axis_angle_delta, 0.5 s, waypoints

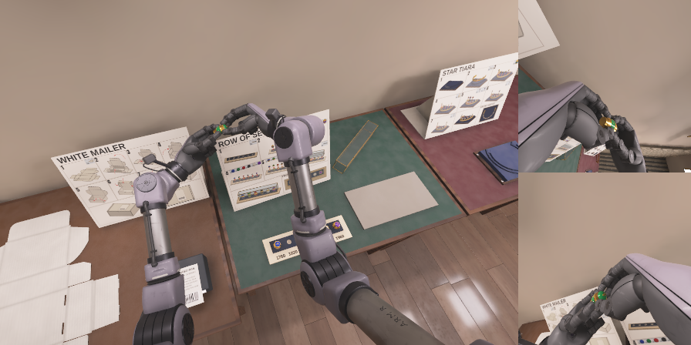R 657 -61 380, 13 90 -41, 98 -18 -7, 12, tips 15 33 124, 22 61 125, 5 59 126, -12 43 56, -28 40 51. L 658 -33 368, 1 -91 41, -91 17 39, 13, tips 15 -34 123, 22 -62 124, 5 -61 124, -12 -42 56, -28 -40 51. Base. Head -17 60. Camera 223 -20 877, 47 -15 -87, -30 -96 0

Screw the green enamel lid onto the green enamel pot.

right position: 0.1 0.1 0.1; rotation: 0.02 0.91 -0.41 35.4; gripper: 0.0; thumb: 0.2 1.6 -0.5; index: 0.0 -0.9 -0.3; middle: 0.0 -0.8 -0.4; ring: 0.0 0.0 0.1; little: 0.0 0.0 0.1
left position: -0.1 -0.1 -0.1; rotation: -0.04 -0.91 0.42 26.2; gripper: 0.0; thumb: 0.1 -1.6 -0.5; index: -0.1 0.8 -0.3; middle: 0.0 0.7 -0.3; ring: 0.0 -0.1 -0.1; little: 0.0 0.1 -0.1
base: 0.0 0.0 0.0
